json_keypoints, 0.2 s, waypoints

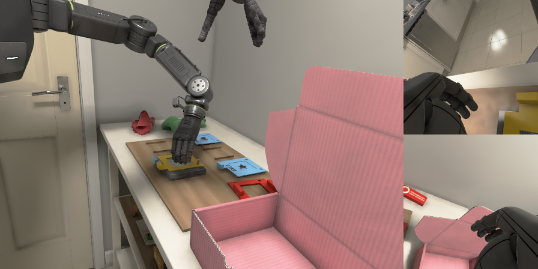R 575 7 1270, 0 0 -100, 100 0 0, 81, tips 13 -10 103, 18 89 104, 3 90 105, -11 90 102, -24 88 86. L 477 198 945, 1 4 -100, 31 95 4, 31, tips 13 -18 105, 18 -62 105, 3 -61 105, -11 -63 103, -24 -68 92. Base. Camera 549 -515 1262, -2 95 -33, 100 5 7
{"right": {"points": [575.2, 7.6, 1390.5, 524.7, 7.4, 1270.6, 625.3, 7.3, 1270.3], "thumb": [12.5, -10.4, 103.3], "index": [17.7, 89.0, 104.3], "middle": [3.3, 89.6, 105.3], "ring": [-10.5, 89.9, 102.2], "little": [-23.7, 87.8, 85.8]}, "left": {"points": [476.9, 194.0, 1064.8, 485.3, 222.6, 945.8, 469.6, 174.2, 944.0], "thumb": [12.7, -17.7, 104.6], "index": [18.1, -61.6, 104.9], "middle": [3.1, -60.9, 105.0], "ring": [-10.8, -63.3, 102.6], "little": [-23.8, -68.1, 92.2]}, "base": [0.0, 0.0, 0.000]}

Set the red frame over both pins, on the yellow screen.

{"right": {"points": [575.3, 7.3, 1390.7, 524.8, 7.1, 1270.8, 625.4, 7.1, 1270.6]}, "left": {"points": [506.1, 188.2, 1064.9, 504.2, 214.3, 945.1, 507.8, 163.3, 944.8], "thumb": [12.5, -17.6, 104.6], "index": [18.2, -61.5, 104.9], "middle": [3.2, -61.0, 105.1], "ring": [-10.8, -62.7, 102.5], "little": [-22.8, -64.1, 92.2]}}
